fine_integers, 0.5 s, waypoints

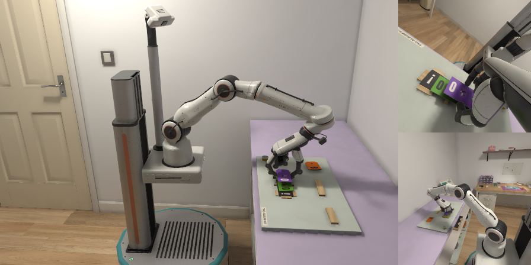R 551 -268 45, -2 -1 -100, -100 4 2, 32, tips 22 30 163, 22 103 164, 9 64 89, -15 61 80, -31 59 72. Base. Camera 324 -1571 770, -9 92 -37, 100 8 -3
55104,-26807,4458,21536,-22519,-62,3250,2232,2970,16264,2235,10287,16405,912,6413,8901,-1463,6089,7981,-3113,5943,7249,0,0,0

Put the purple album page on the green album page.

54904,-26823,3658,21711,-22509,168,1773,2195,3363,16220,2222,9997,16353,917,6366,8915,-1497,6136,7942,-2998,5850,7290,-8,-4,0
